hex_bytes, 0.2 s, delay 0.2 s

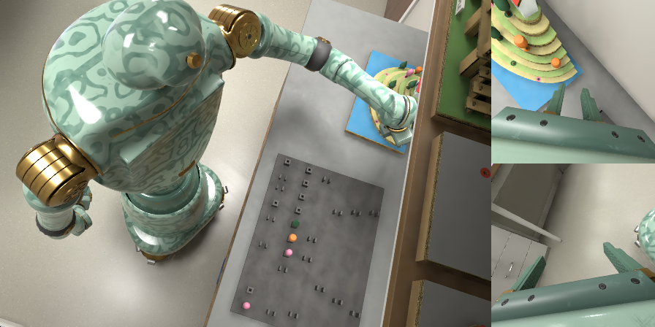R -492 1415 411, -42 53 74, 87 47 16, 110. L 558 982 471, 45 88 11, 30 -3 -95, 30. Base. Camera 1945, 11 93 35, 99 -11 0

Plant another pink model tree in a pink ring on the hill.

80080080080080080000064F9FD75D6CF7D8A6CB00800800800
